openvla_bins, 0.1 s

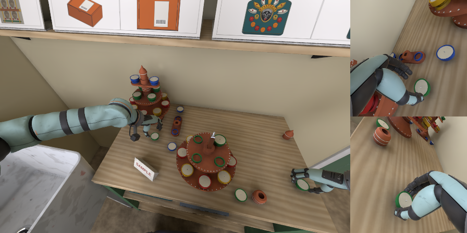R 440 236 465, 1 67 74, -73 -50 47, 34, tips 13 15 105, 17 61 106, 3 61 106. L -92 66 582, 1 67 74, -74 50 -45, 43, tips 13 -11 104, 17 -67 105, 3 -67 105. Base. Camera 1290, -1 -67 -74

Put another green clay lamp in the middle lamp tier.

128 128 128 128 128 128 55 128 131 128 128 126 128 128 127 127 128 128 128 128 128 128 137 128 128 128 128 128 128 128 128 128 128 128 128
